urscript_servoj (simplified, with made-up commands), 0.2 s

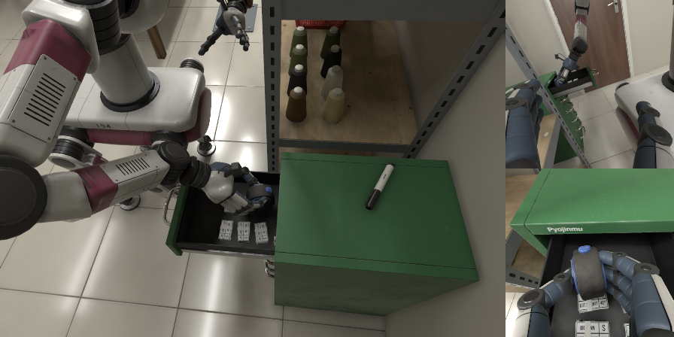R joints 110 92 43 136 -36 46 21, 490 -368 66, 76 7 -65, 8 -100 -1, 26, tips 0 -24 144, 23 19 145, 0 20 146, -23 22 146. L joints 110 66 42 128 16 -36 -100, 344 88 155, -12 -99 -7, -92 14 -37, 126, tips 0 76 145, 23 -74 147, 0 -74 147, -23 -74 147. Torso joints 8. Camera 560 -707 747, -11 52 -85, 99 11 -6
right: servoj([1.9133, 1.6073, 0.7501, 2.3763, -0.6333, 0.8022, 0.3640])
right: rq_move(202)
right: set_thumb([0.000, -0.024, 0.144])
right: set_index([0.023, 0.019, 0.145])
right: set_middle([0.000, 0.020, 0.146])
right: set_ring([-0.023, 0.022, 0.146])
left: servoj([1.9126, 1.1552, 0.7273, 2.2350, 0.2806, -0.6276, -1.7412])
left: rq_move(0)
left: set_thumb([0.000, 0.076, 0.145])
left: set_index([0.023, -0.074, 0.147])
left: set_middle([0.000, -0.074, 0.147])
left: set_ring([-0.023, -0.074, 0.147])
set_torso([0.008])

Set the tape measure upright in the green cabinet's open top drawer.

right: servoj([1.9255, 1.5575, 0.7575, 2.3268, -0.6111, 0.7962, 0.3889])
right: rq_move(232)
right: set_thumb([0.000, 0.004, 0.132])
right: set_index([0.023, 0.005, 0.140])
right: set_middle([0.000, 0.005, 0.140])
right: set_ring([-0.023, 0.005, 0.141])
left: servoj([1.9114, 1.1549, 0.7274, 2.2340, 0.2806, -0.6291, -1.7418])
